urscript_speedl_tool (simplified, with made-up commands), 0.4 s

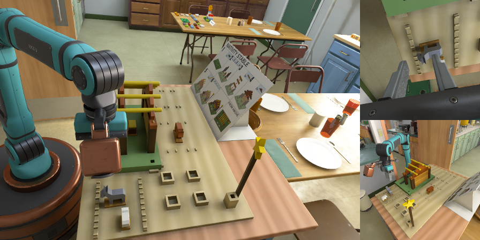R -131 455 411, 2 99 -11, 97 0 25, 38. Base. Camera 1530, 8 60 80, 99 -14 0

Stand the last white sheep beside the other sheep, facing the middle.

speedl(in_tool([-0.144, 0.074, 0.133, -0.01, 0.18, -0.01]), a=5)
rq_move(167)
set_base([0.000, 0.000, 0.000])
